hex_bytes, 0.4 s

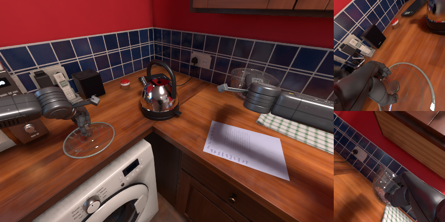R 324 291 515, 26 79 56, 34 -61 71, 0, tips 17 43 123, 20 58 125, 5 54 125, -12 55 121, -26 62 109. L -342 418 437, 0 100 0, 33 0 -94, 58, tips 15 -10 124, 21 -83 125, 4 -84 125, -13 -84 122, -27 -87 110. Base. Head 0 34. Camera 1390, 0 60 80, 100 0 0

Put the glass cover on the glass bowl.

800800800800800800FFF8008008008008008008008008008008008008008008007F2832935800800800BC98017628018008938018008BB8018008A98018028B37FB800800800800800
